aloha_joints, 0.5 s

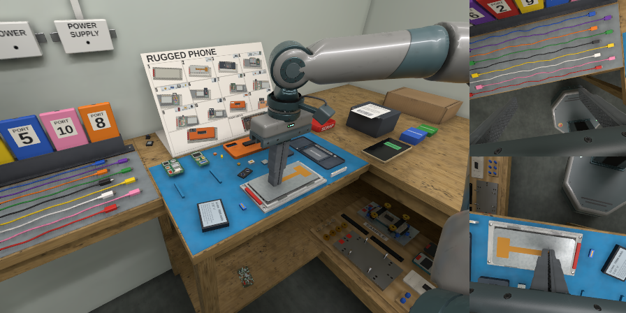R joints 136 59 -123 125 112 -84 54, 458 -325 33, 0 0 -100, -7 100 0, 2. L joints 145 35 -123 91 132 -94 44, 554 248 227, 0 0 -100, 0 -100 0, 128. Torso joints 461. Base. Head -28 34. Camera 132 -43 383, 73 -39 -56, -47 -88 0
[2.529, 0.617, -2.149, 1.596, 2.305, -1.636, 0.774, 1.00, 2.370, 1.035, -2.150, 2.187, 1.957, -1.467, 0.949, 0.01, 0.461, 0.000, 0.000, 0.000, -0.488, 0.594]

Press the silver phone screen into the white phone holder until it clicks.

[2.529, 0.617, -2.149, 1.597, 2.304, -1.636, 0.775, 1.00, 2.361, 1.040, -2.155, 2.202, 1.934, -1.460, 0.959, 0.00, 0.461, 0.000, 0.000, 0.000, -0.488, 0.593]
